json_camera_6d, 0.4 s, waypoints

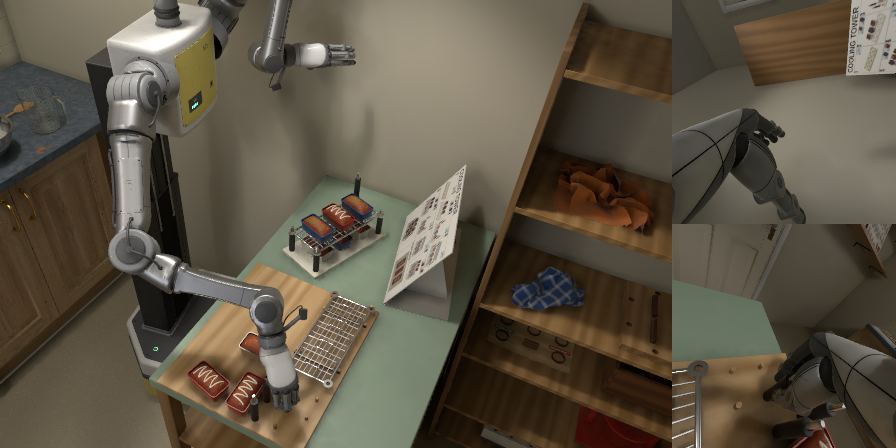R -118 409 1312, -7 75 66, 33 64 -69, 11, tips 17 39 134, 25 65 135, 6 66 135, -11 60 132. L -7 -490 1664, 51 -20 84, -86 -5 51, 104, tips 9 10 133, 25 -112 135, 6 -113 135, -11 -113 131. Camera 1245, 7 -75 -66
{"right": {"position": [-0.118, 0.409, 1.312], "rotation": [0.942, -0.174, 0.289, 0.330, 0.643, -0.691], "gripper": 0.011, "thumb": [0.017, 0.039, 0.134], "index": [0.025, 0.065, 0.135], "middle": [0.006, 0.066, 0.135], "ring": [-0.011, 0.060, 0.132]}, "left": {"position": [-0.007, -0.490, 1.664], "rotation": [0.060, 0.978, 0.198, -0.859, -0.050, 0.509], "gripper": 0.104, "thumb": [0.009, 0.010, 0.133], "index": [0.025, -0.112, 0.135], "middle": [0.006, -0.113, 0.135], "ring": [-0.011, -0.113, 0.131]}}

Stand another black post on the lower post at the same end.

{"right": {"position": [-0.117, 0.403, 1.307], "rotation": [0.942, -0.173, 0.289, 0.330, 0.643, -0.691], "gripper": 0.000, "thumb": [0.018, 0.052, 0.130], "index": [0.024, 0.056, 0.132], "middle": [0.006, 0.061, 0.133], "ring": [-0.011, 0.061, 0.132]}, "left": {"position": [-0.007, -0.490, 1.664], "rotation": [0.060, 0.978, 0.198, -0.859, -0.050, 0.509], "gripper": 0.104, "thumb": [0.009, 0.010, 0.133], "index": [0.025, -0.112, 0.135], "middle": [0.006, -0.113, 0.135], "ring": [-0.011, -0.113, 0.131]}}
